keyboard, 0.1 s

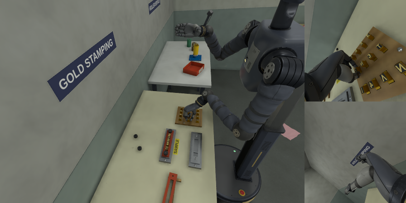R 169 269 887, -27 -17 -95, -93 -20 31, 96, tips 15 -12 123, 21 106 124, 4 106 125, -13 107 122, -28 104 102. L 186 843 774, -9 94 -33, 97 0 -25, 5, tips 15 -32 124, 15 -60 126, 6 -44 74, -10 -40 66, -21 -39 59. Base. Camera 1726, -6 65 76, 100 9 0

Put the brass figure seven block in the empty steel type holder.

L> x5 thumb 0 -2 -1 index 1 2 -1
